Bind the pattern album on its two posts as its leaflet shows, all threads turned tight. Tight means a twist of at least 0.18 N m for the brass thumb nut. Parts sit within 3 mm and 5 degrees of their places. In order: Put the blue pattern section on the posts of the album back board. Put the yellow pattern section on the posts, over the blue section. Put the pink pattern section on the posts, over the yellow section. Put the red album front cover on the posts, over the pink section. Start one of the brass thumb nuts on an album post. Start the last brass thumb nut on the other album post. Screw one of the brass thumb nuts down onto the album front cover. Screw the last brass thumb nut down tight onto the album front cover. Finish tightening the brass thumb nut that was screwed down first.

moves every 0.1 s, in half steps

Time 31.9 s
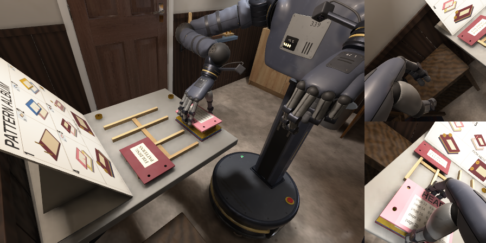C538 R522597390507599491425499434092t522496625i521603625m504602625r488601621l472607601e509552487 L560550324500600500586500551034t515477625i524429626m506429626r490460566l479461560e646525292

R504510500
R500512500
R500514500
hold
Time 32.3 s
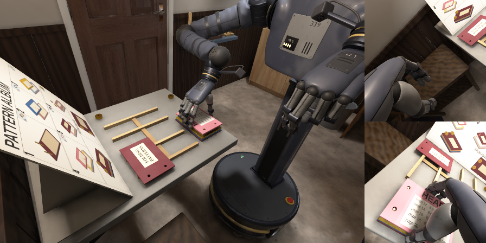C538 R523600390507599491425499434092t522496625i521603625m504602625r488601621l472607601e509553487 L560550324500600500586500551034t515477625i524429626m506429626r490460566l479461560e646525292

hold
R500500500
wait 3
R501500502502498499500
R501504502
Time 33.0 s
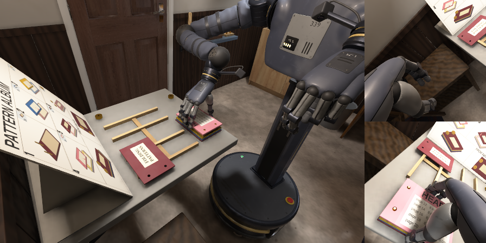C538 R523600390507599491426500433092t522496625i521603625m504602625r488601621l472607601e509553487 L560550324500600500586500551034t515477625i524429626m506429626r490460566l479461560e646525292

R500508500500500500500
R502512499
R502512499
hold
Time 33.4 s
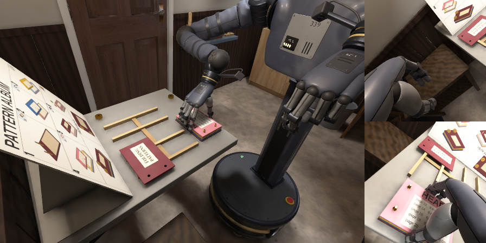C538 R523602390507599491426500433092t522496625i521603625m504602625r488601621l472607601e510555487 L560550324500600500586500551034t515477625i524429626m506429626r490460566l479461560e646525292

hold
hold
Rt499510501i500496501m500496500r500500501
Rt500499500i500499500m500499500r500499500
Rt500499500i500502500m500501500r500501500l500502499
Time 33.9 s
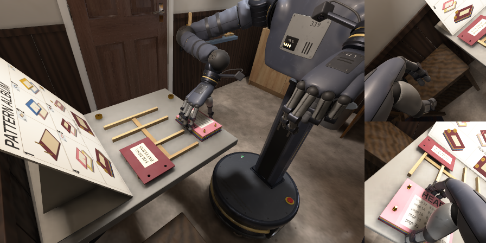C538 R523602390507599491426499433094t522494624i521604624m504602625r487601621l472607600e510555487 L560550324500600500586500551034t515477625i524429626m506429626r490460566l479461560e646525292

Rt500498500i500503499m500503500r500502500l500503498
Rt500498500i500504499m500504500r500504500l500504497
Rt499493498i500505497m500507498r500508498l500507495
Rt496492497i500508496r500508498l500506495
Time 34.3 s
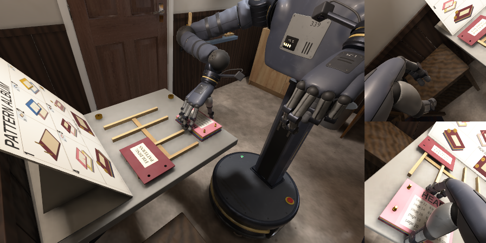C538 R523602390507599491426500433096t521489624i521607623m504608624r487608620l472611597e510555487 L560550324500600500586500551034t515477625i524429626m506429626r490460566l479461560e646525292

Rt495493497i500504498m500504499r500505498l500504497
Ri500504498l500499501
Rt499498499l500497502
Rt499499499
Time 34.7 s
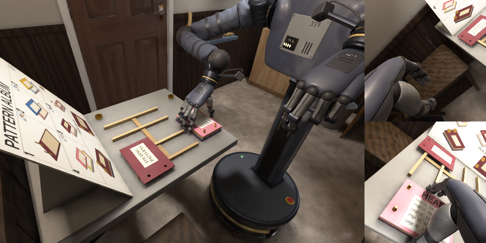C538 R523602390507599491426500433096t517484621i521608623m504611623r487611619l472610598e510555487 L560550324500600500586500551034t515477625i524429626m506429626r490460566l479461560e646525292

Rt499500500l500497502
hold
Rt499500500
R500492500
R500478500
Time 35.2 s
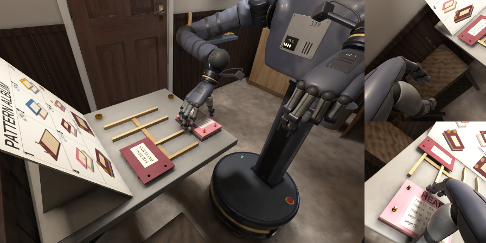C538 R523601390507599491426500433096t515484621i521608623m504611623r487611619l472608600e510555487 L560550324500600500586500551034t515477625i524429626m506429626r490460566l479461560e646525292

R495460496e489476492
R487444489e483466486
R470450471
R450476445500502500500
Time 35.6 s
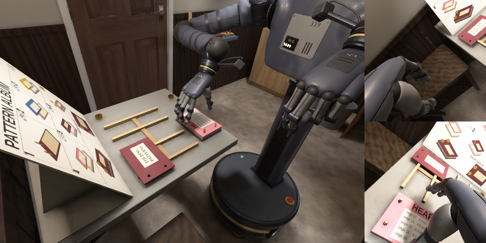C538 R518591385507599491425499433096t515484621i521608623m504611623r487611619l472608600e507549484 L560550324500600500586500551034t515477625i524429626m506429626r490460566l479461560e646525292

R435498430
R431504426500504500500
R431506426e496494438
R432506425499504503500e498492437
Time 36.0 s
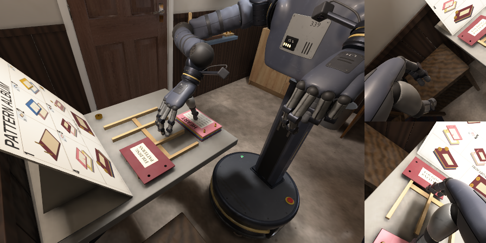C538 R503592369507599492424500435096t515484621i521608623m504611623r487611619l472608600e506548471 L560550324500600500586500551034t515477625i524429626m506429626r490460566l479461560e646525292

R431506428e502494433
R431506428499504503500e505494434
R432506430
R436506432499504503500
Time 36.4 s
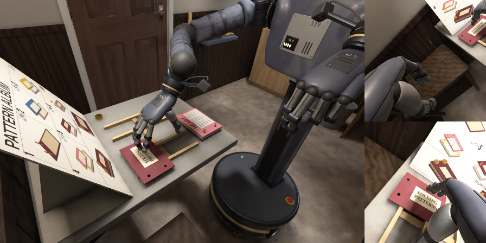C538 R489594353506599492422500437096t515484621i521608623m504611623r487611619l472608600e507547456 L560550324500600500586500551034t515477625i524429626m506429626r490460566l479461560e646525292

R446504443
R461502457
R475502475
hold
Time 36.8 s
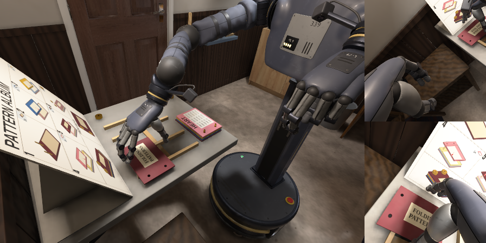C538 R481594345506599491422499438096t515484621i521608623m504611623r487611619l472608600e509546445 L560550324500600500586500551034t515477625i524429626m506429626r490460566l479461560e646524292

hold
hold
hold
R502516499
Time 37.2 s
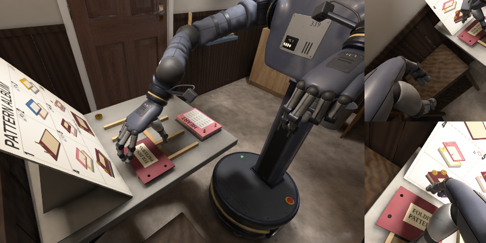C538 R481594345505599491422499438096t515484621i521608623m504611623r487611619l472608600e509546445 L560550324500600500586500551034t515477625i524429626m506429626r490460566l479461560e646524292

R502532499
R502538499
R500536500
R500530500e504506498
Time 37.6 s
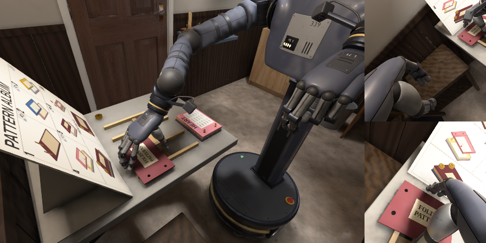C538 R481602345505599491422499438096t515484621i521608623m504611623r487611619l472608600e511549444 L560550324500600500586500551034t515477625i524429626m506429626r490460566l479461560e646525292

R501520502
R502510499
R500504500
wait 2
Rt501510503i500499501m500492502r500491502
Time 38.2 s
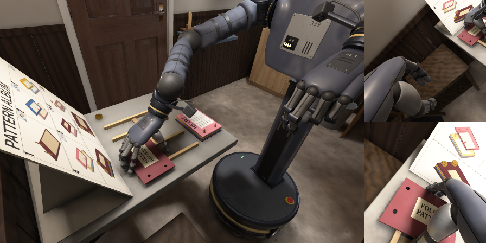C538 R481604345505599491422499438096t515484621i521608623m504611623r487611619l472608600e511550444 L560550324500600500586500551034t515477625i524429626m506429626r490460566l479461560e646524292

Rt502515504
Ri500498501m500492502r500493502
Ri500496501
R500502500500500500500i500495501r500497501
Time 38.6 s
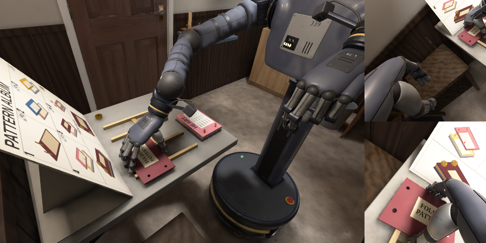C538 R482604345506599491422499438096t517491623i521607624m504603625r487603621l472608600e511550444 L561550324500600500586500551034t515477625i524429626m506429626r490460566l479461560e646524292

Rm500497500r501496502
Ri501492502m499496499r501495502
Ri501495502m499496500r501495502
Rm499496500
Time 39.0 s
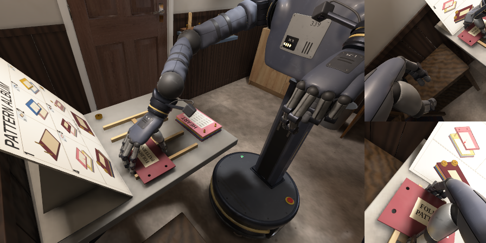C538 R481604345506599491422499438096t517491623i521603625m504601625r488601623l472608600e511549444 L560550324500600500586500551034t515477625i524429626m506429626r490460566l479461560e646524292

R500502500r500498500
Ri500494502m500497501r499501499
Ri500492502m501498501r499503498
R500500500i500493502r499503498
R500490500i500497501m502499501
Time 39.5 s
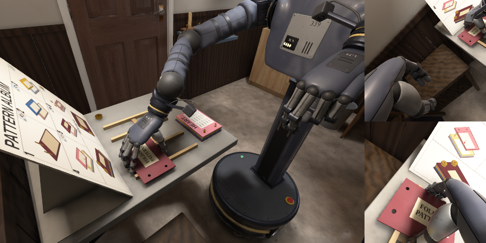C538 R481604345506599491422499438096t517490623i521603625m504601626r487603621l472608600e511549444 L560550324500600500586500551034t515477625i524429626m506429626r490460566l479461560e646524292

R504476503
R515462515
R529456532i499502500m498499499r501498501
R547472554500498500500i499504498m497500498 L501498502
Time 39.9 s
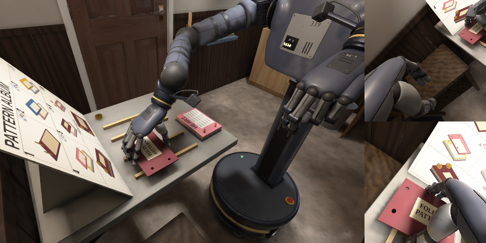C538 R485597348505599491422499438096t517492624i522605624m505602626r487604620l472608600e509548449 L560550324500600500586500551034t515477625i524429626m506429626r490460566l479461560e646524292

R562492569m496501498
R568504575i499504498m498499499r501496502e490510574
R569504574m500496500r501495502e493506572
R570504576501498497500i500503499m502493501r501494502e498508567
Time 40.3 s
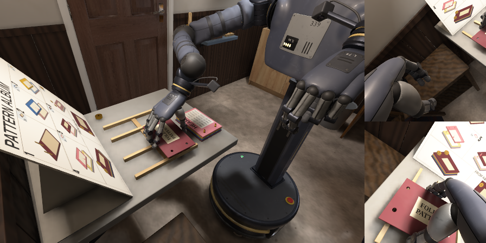C538 R499597364505599491422498437096t518493624i520608623m502603624r488603622l472608600e506550465 L560550324500600500586500551034t515477625i524429626m506429626r490460566l479461560e646524292

R569504574e501510565
R569506572m502498501r500499499e503508560
R563504566501498497500m503498501r499501499
R548504551m503497502r499502498
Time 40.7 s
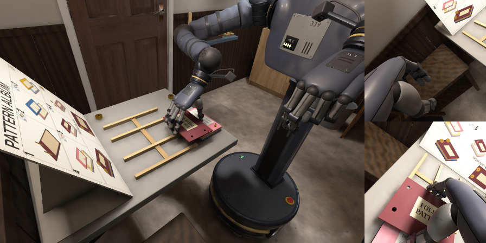C538 R513597379506599490423499436096t518492624i520610622m504603625r488603621l472608600e507551478 L560550324500600500586500551034t515477625i524429626m506429626r490460566l479461560e646525292

R532502535m503495502r499499499
R517502518m501494502r500497500
Rm499493500r500494502
hold
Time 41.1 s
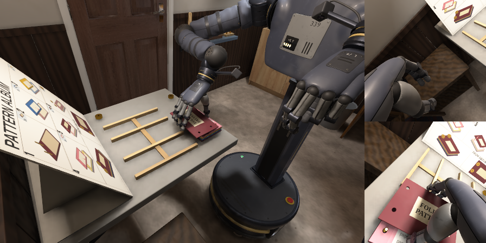C538 R518598384507599491423499436096t518493624i520610622m505602626r487603620l472608600e508552482 L560550324500600500586500551034t515477625i524429626m506429626r490460566l479461560e646524292

hold
R510498510499498498500
R519500522496498497500
R521500527496498497500
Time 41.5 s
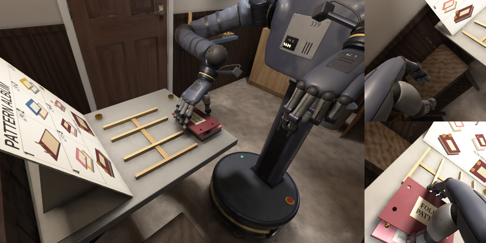C538 R520598386508599490424500435096t518492624i520610622m504601626r487601621l472608600e508552484 L560550324500600500586500551034t515477625i524429626m506429626r490460566l479461560e646525292

R520502525498496496500
R513504516498498496500
R505508504
R500514500
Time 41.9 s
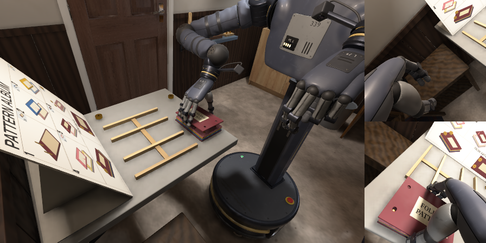C538 R523598390510599488425500434096t518492624i520610622m504601626r487601621l472608600e509553488 L560550324500600500586500551034t515477625i524429626m506429626r490460566l479461560e646525292

R500516500
hold
R502502499
hold
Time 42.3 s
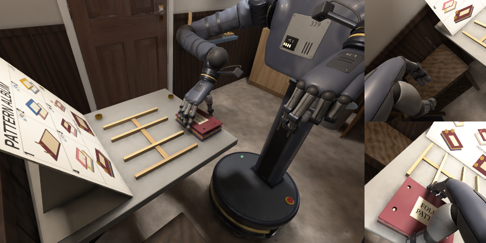C538 R523601389510599489424500434096t518492624i520610622m504601626r487601621l472608600e510554488 L560550324500600500586500551034t515477625i524429626m506429626r490460566l479461560e646524292

hold
R500500500506498503500
R502502499512498505500
R502504499509498504500e494492481
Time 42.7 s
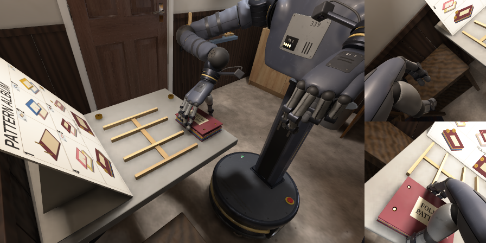C538 R523601389508599493425501434096t518492624i520610622m504601626r487601621l472608600e509554486 L560550324500600500586500551034t515477625i524429626m506429626r490460566l479461560e646525292

R503508501
R501506502
R499504503
hold
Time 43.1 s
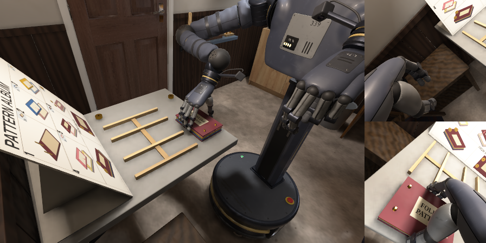C538 R523602389507600494425502433096t518492624i520610622m504601626r487602621l472608600e509553485 L560550324500600500586500551034t515477625i524429626m506429626r490460566l479461560e646524292

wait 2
Rt499503501m499500500r501500500
Rt500501500m500500501r500500501
Rt500499500i500502499m500501500r500501500l500502499
Rt500497500i500503498m501502500r500502500l500503498
Rt500496500i500505497m500504500r500504500l500504497
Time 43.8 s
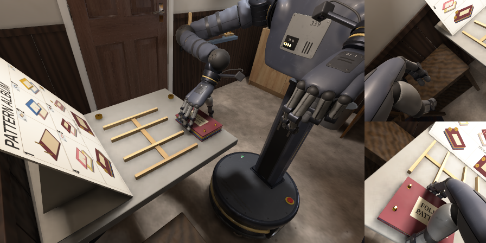C538 R523602390507600494425502433096t518490623i520610622m504603626r487603622l472610598e509553485 L560550324500600500586500551034t515477625i524429626m506429626r490460566l479461560e646524292

Rt500493498i500507495m500508497r500508497l500505496
Rt498493497i501505497r500507497
Rt497495498i501501499l500501499
Rt497498498i501499500l500497502
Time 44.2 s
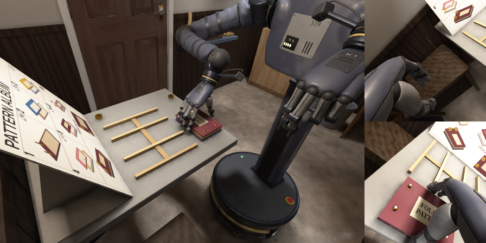C538 R523602390507600494425502433096t517482621i521611622m504610623r487611619l472614595e509553485 L560550324500600500586500551034t515477625i524429626m506429626r490460566l479461560e646524292

Rr501500500l500495504
hold
Ri500503498
Ri500505497
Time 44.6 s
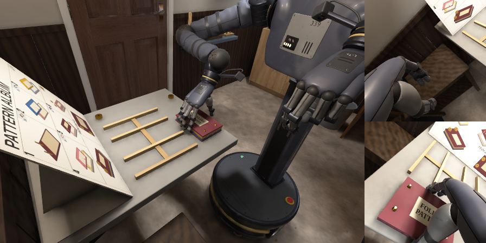C538 R523602390507600494425502433096t515482620i521608623m504611623r488611619l472609599e509553485 L560550324500600500586500551034t515477625i524429626m506429626r490460566l479461560e646524292

Ri500505496
R502492499i501506495
R500476500i500501498
R500462500i500500501
